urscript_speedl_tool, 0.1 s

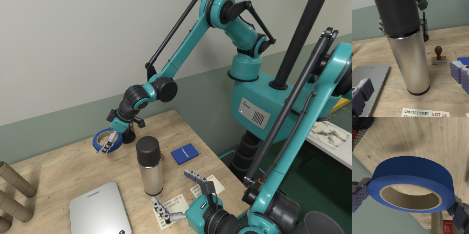R -274 513 453, -59 80 -2, 4 1 -100, 111. L -11 483 249, -64 34 69, 73 1 68, 116. Camera 645, 1 65 76, 100 -1 0

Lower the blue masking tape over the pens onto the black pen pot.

speedl(in_tool([-0.037, -0.094, -0.106, -0.03, 0.14, -0.57]), a=5) # right
rq_move(32) # right
speedl(in_tool([0.000, 0.000, 0.000, 0.00, 0.00, 0.00]), a=5) # left
rq_move(0) # left
